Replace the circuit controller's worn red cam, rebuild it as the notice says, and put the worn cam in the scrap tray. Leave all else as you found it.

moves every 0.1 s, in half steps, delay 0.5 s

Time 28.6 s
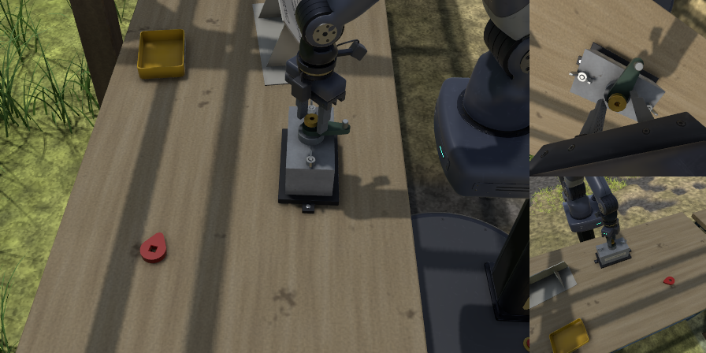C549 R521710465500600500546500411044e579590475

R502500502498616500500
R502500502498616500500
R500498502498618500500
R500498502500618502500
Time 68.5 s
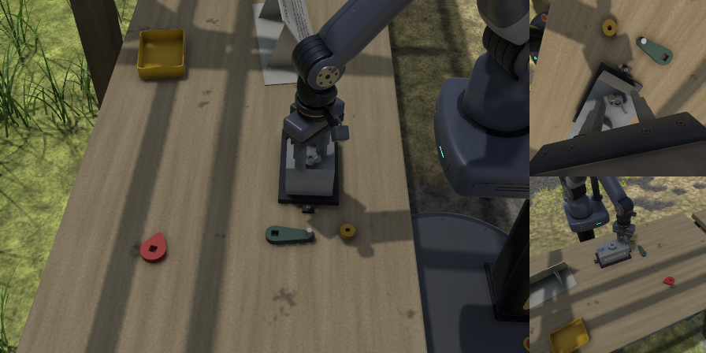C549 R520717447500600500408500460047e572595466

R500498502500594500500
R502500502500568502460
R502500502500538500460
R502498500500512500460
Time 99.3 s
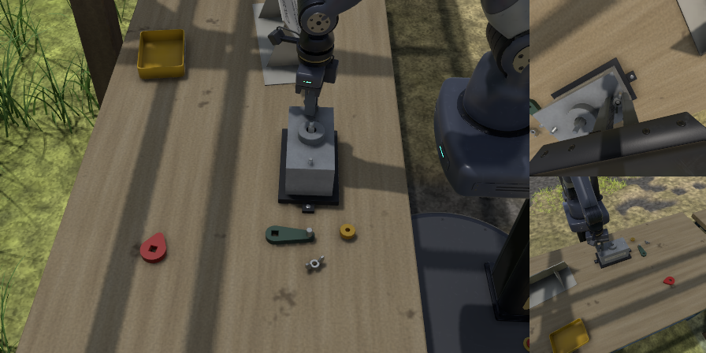C549 R521717483500600500521500598016e574592482

R500498500500512500500
R500500502500532500500
R502500502500556500500
R502500502500584502500
R502500500500606502500
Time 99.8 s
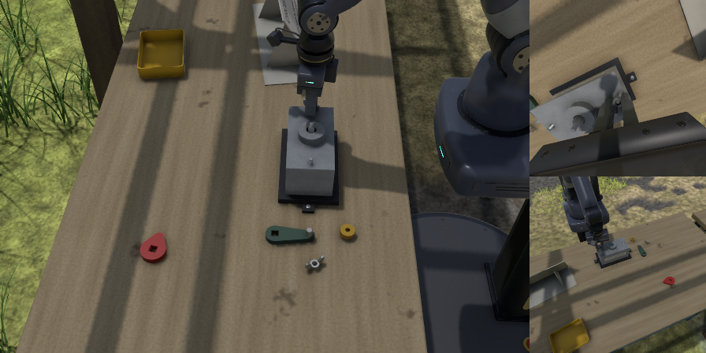C549 R521717483500600500521500598023e574592482

R502498500498614500500
R502498502498618500500
R500500502498620500500
R500500500498620500500
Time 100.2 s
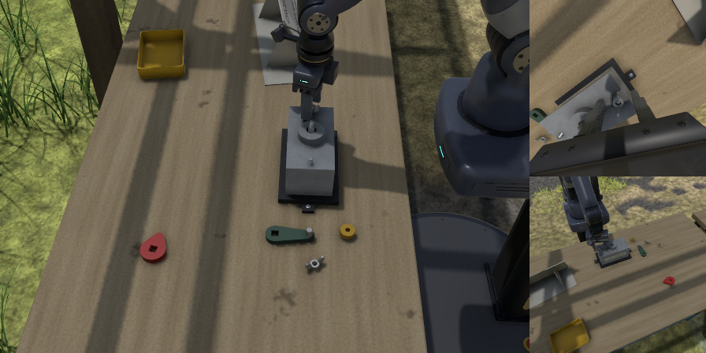C549 R521717483500600500552500586047e574592482

R500500500500620500500
R502498502500616500500
R502498502498618500500
R502498500498618500500
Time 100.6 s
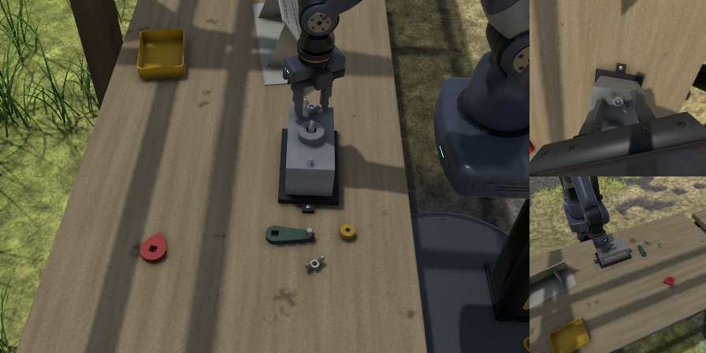C549 R522717483500600500599500517047e575592482

R500500500500616500500
R500500500500618500500
R502500502498618502500
R502498502498618502500
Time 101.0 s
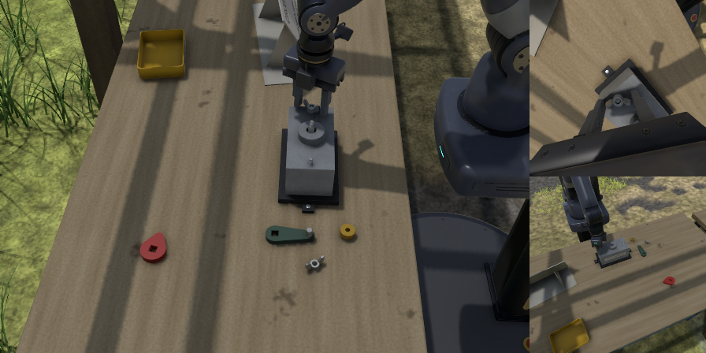C549 R521717483500600500574500433047e575592482

R502498500498616500500
R500500500500616500500
R500500502500620500500
R502498502498620500500
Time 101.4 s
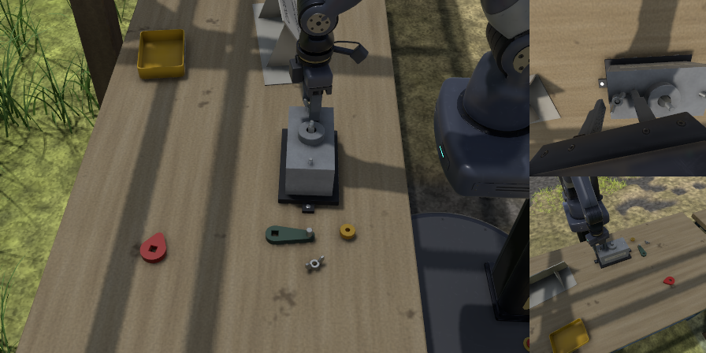C549 R521717482500600500494500400047e574592482

R502498500498618502500
R502500500498616502500
R500500500498618500500
R500500502498618500500
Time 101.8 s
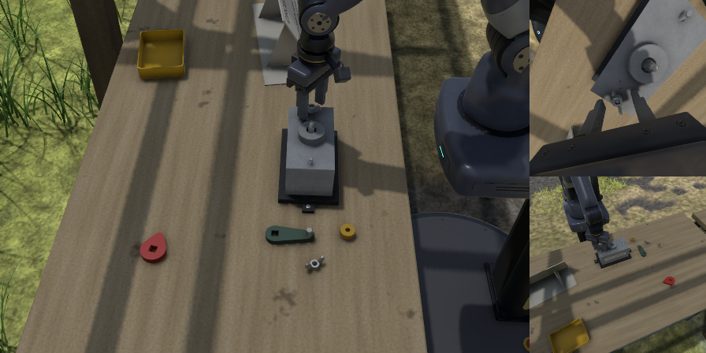C549 R521717483500600500419500441047e574592482

R502500502500616500500
R502498502500612500500
R500498500500594500500
R500498500498570500460
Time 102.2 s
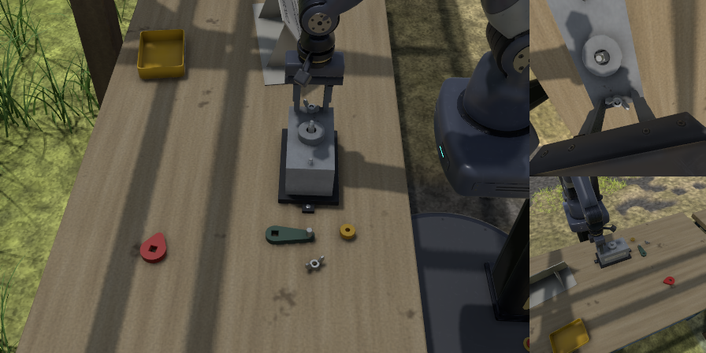C549 R521717482499600500404500527047e574592482

R502500500500540500460
R502500502500514500460
R502500502500500500466
hold
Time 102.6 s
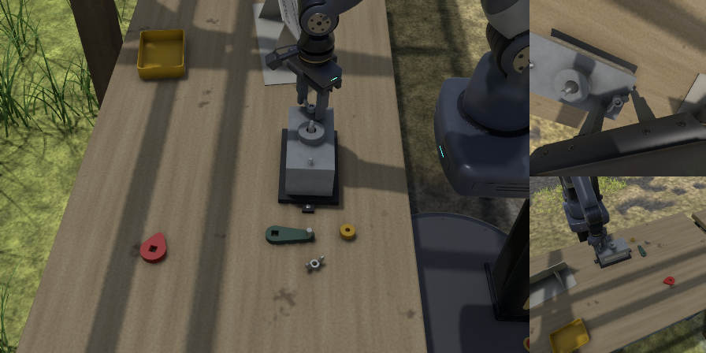C549 R521717483500600500457500590047e574592482

R500498500
R500498500500496502500
R500498500500472502500
R500498500500440500500
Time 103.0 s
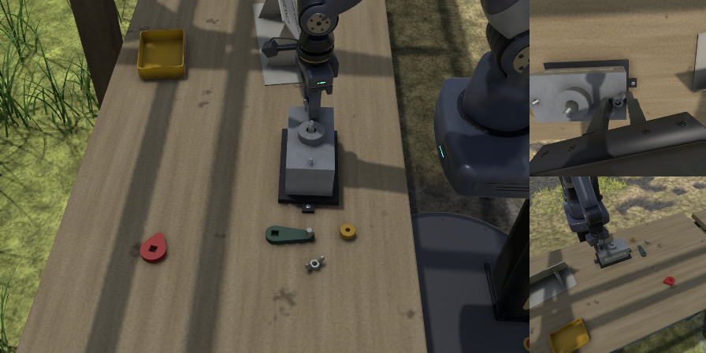C549 R521717483500600500482500598021e574592482

R500498500500412500500
R500498500502394500500
R500498502502384500500
R500498502500384500500
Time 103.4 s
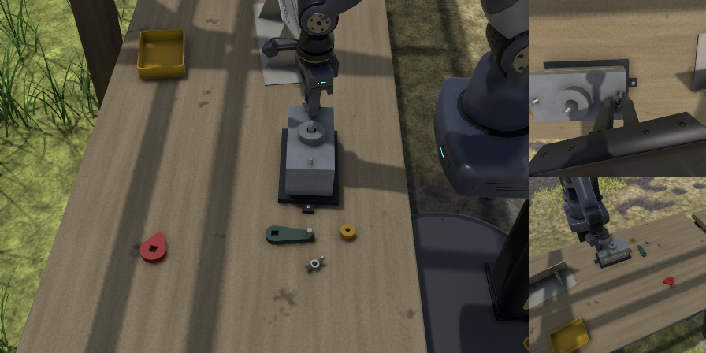C549 R522717483500600500477500597016e574592482

R500498502500384500500
R500498500502382500500
R500498500502380500500
R500498500500384500500
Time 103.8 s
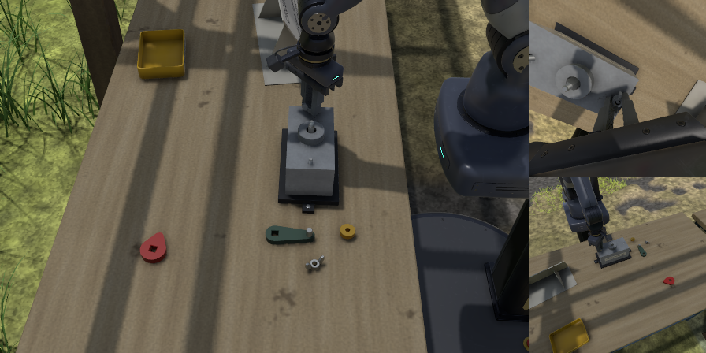C549 R522717483500600500420500560016e574592482

R500498502500384500500
R500498502502382500500
R500498500502384500500
R498498500502380500500
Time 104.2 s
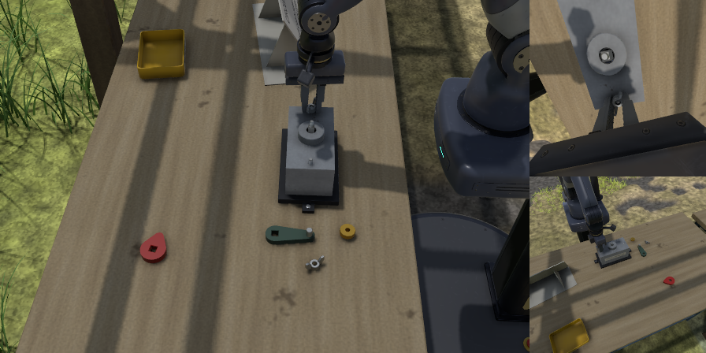C549 R522717483500600500403500475016e575592482

R498498500502382500500
R498498500500382500500
R498498500500382500500
R498498500502382502500
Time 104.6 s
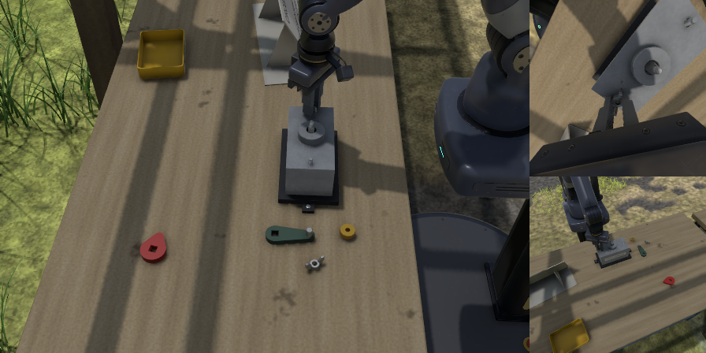C549 R522717483500600500458500409016e575592482

R498498500502382502500
R500498500500384500500
R500498500500380500500
R500498500502380500500
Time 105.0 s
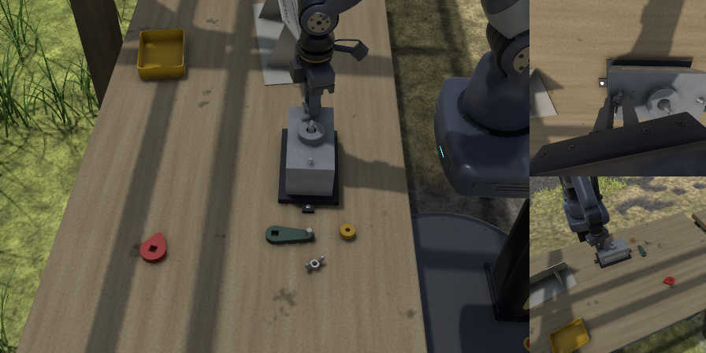C549 R522717483500600500554500416016e574592482

R500498500502384500500
R500498500500382500500
R500498500500380500500
R500498500500384500500
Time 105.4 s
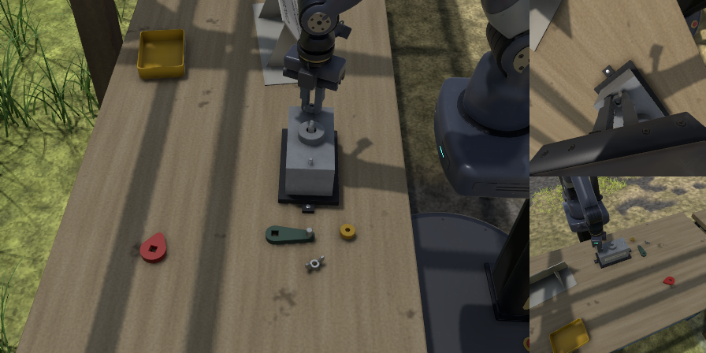C549 R522717483500600500600500491016e575592482

R500498500500402500500
R500498500502426500500
R500498500500458500500
hold
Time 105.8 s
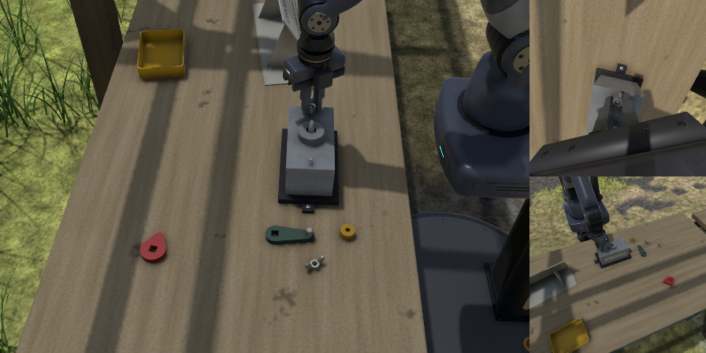C549 R522717483500600500578500563016e575592482

hold
hold
R500498500500524502531
R500498500500550502500
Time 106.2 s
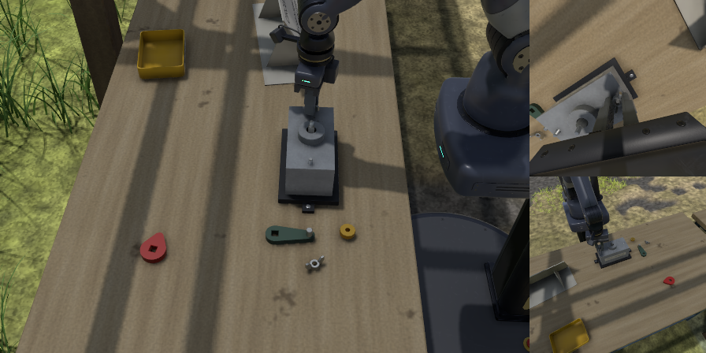C549 R522717483500600500523500597016e575592482

R502498500500578500500
R502500502498600500500
R502500502498610500500
R502500502498612500500
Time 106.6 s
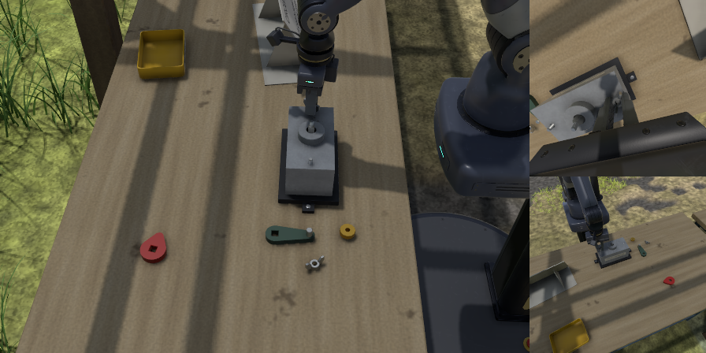C549 R521716483499600500533500594024e575592482

R502500500500608500500
R502500500500612500500
R500498500498612500500
R500498502498610500500
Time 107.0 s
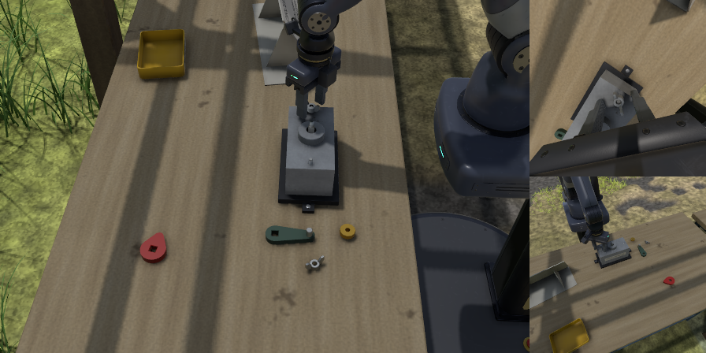C549 R521716483500600500583500555047e575592482

R502498502500610500500
R502500502500612500500
R502500500498612502500
R500500500498612502500
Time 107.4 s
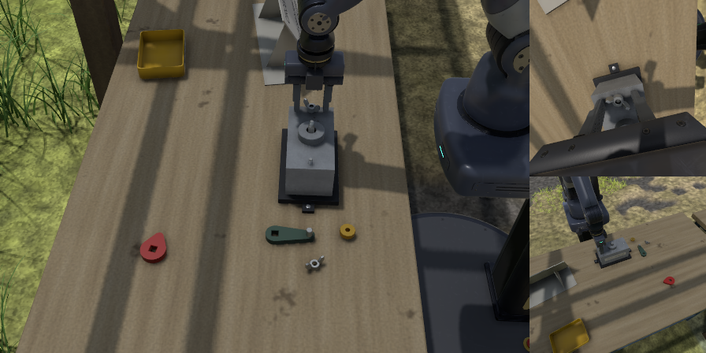C549 R521717482500600500597500475047e575592482

R500498502498614500500
R502498502498606500500
R502500500500586500500
R502500500500564500460
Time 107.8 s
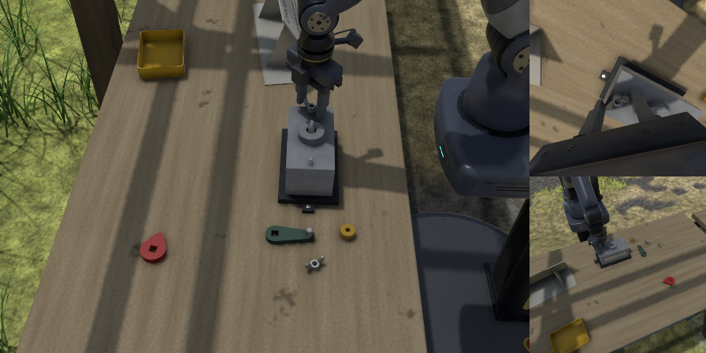C549 R521717483500600500547500412047e575592482

R500500502500534500460
R500498502500510500460
R502498500500502500465
hold
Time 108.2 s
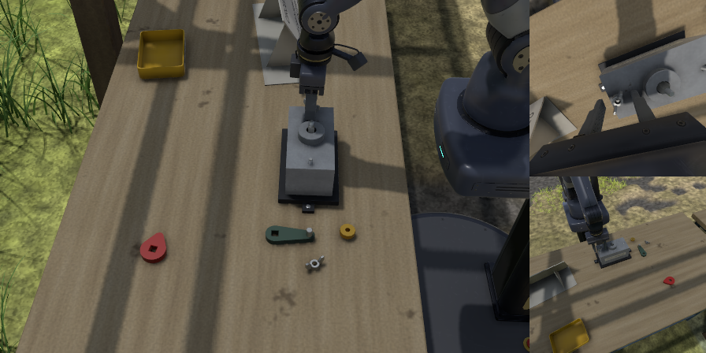C549 R521716483500600500472500404047e575592482

hold
R500500500500494500500
R500500500500474500500
R500500500500452500500
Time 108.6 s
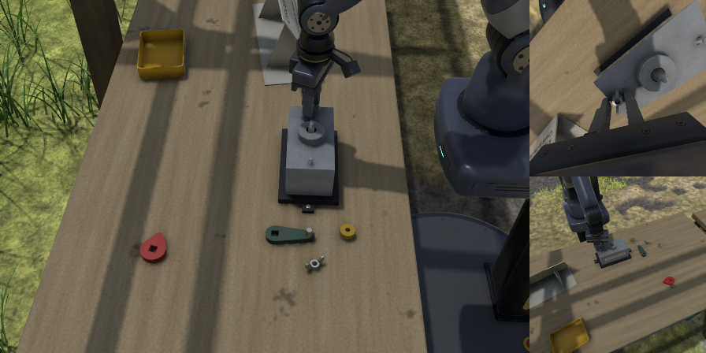C549 R521716483500600500457500410017e575592482

R500500500500422500500
R500500500500400500500
R502500500500388500500
R502500500502386500500
